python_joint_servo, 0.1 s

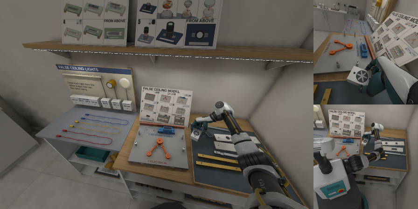R joints 28 49 71 87 -93 -37, 449 -438 894, -26 33 -91, 80 60 0, 29, tips 15 16 124, 15 76 125, 6 44 63, -10 41 57, -22 41 51. Torso joints 353. Base. Camera 91 -33 1469, 77 -25 -59, -30 -95 1
arm.servo_j([0.484, 0.857, 1.246, 1.516, -1.627, -0.640])
arm.gripper.move(0.029)
arm.move_thumb(0.015, 0.016, 0.124)
arm.move_index(0.015, 0.076, 0.125)
arm.move_middle(0.006, 0.044, 0.063)
arm.move_ring(-0.010, 0.041, 0.057)
arm.move_little(-0.022, 0.041, 0.051)
torso.move(0.353)
base.move(0.000, 0.000, 0.000)

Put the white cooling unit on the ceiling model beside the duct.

arm.servo_j([0.391, 0.835, 1.461, 1.466, -1.454, -0.351])
arm.gripper.move(0.013)
arm.move_thumb(0.016, 0.032, 0.122)
arm.move_index(0.017, 0.061, 0.123)
arm.move_middle(0.006, 0.045, 0.062)
arm.move_ring(-0.011, 0.042, 0.056)
arm.move_little(-0.021, 0.041, 0.051)
